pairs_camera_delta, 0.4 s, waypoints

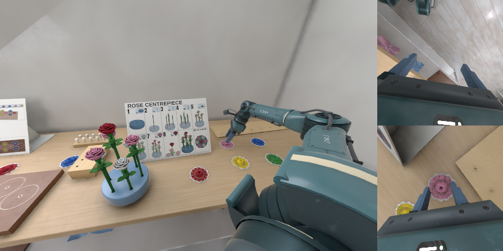R 230 72 736, -33 78 54, 25 -48 84, 50. L -453 294 66, 0 87 50, -73 34 -59, 110. Base. Head -43 30. Camera 477, 0 -87 -50

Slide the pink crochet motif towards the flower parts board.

R: position x=+32 y=-48 z=-36 rotation rx=-0.1 ry=+0.0 rz=-0.1 grip=+20 | L: position x=+0 y=+0 z=+0 | base forward=+0 left=+0 turn_left=+0.0 | head pan=+0.1 tilt=+0.0
